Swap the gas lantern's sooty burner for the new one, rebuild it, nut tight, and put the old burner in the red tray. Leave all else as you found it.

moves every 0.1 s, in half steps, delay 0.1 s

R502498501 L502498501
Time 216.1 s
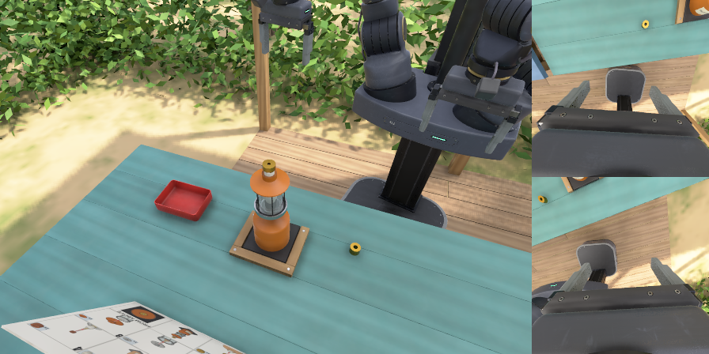C546 R511587438500600500420500560110e561514497 L590599368500600500420500560110e659516396

B503497500
B510489500
B520478500
B529468501
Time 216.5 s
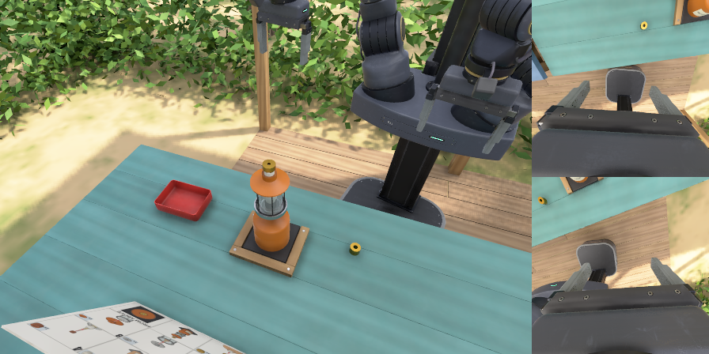C546 R506586437500600500420500560110e555514496 L586599367500600500420500560110e653516395

B536461501
B541457501
B543455501
B541457501
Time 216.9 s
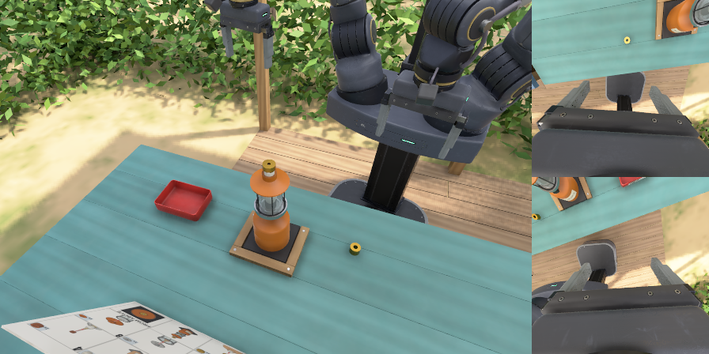C546 R481587434500600500420500560110e531514493 L561599364500600500420500560110e630516393

B537459501
B529468500
B521477500
B512488500
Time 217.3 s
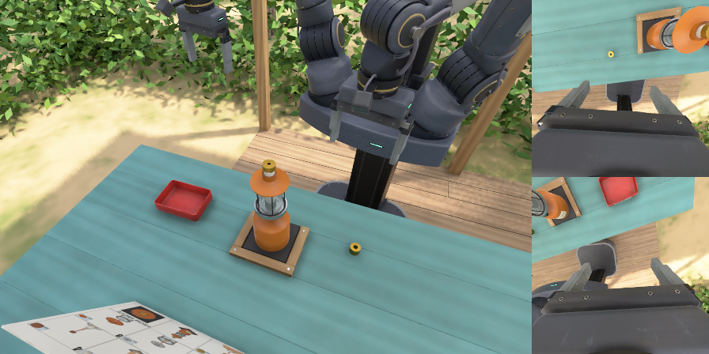C546 R462587432500600500420500559110e512514492 L542599363501600500420500559110e611515391

L507500499
hold
hold
hold
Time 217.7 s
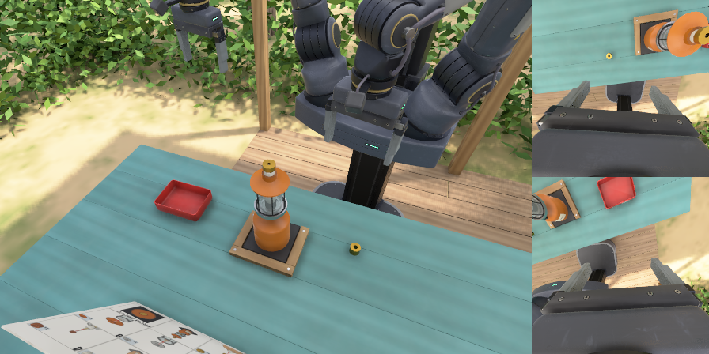C546 R462587432500600500419500559110e511514491 L542599362500600500420500559110e610515391

hold
hold
hold
L486498502500528500460
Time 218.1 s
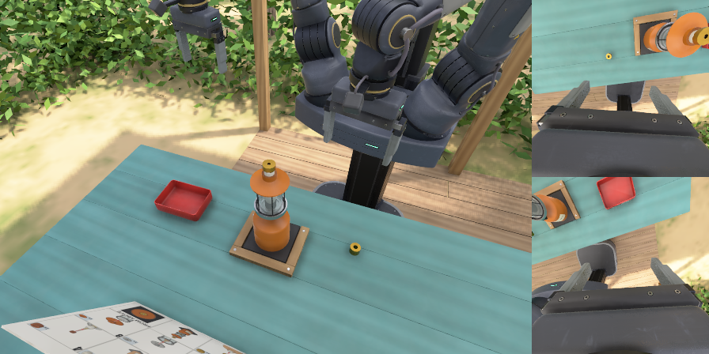C546 R461587432500600500420500559110e511514491 L541599362500600500420500559110e610516391

L468498501500558500460
L449496503500586500460
L438494502500604500500
L436494503499612502460
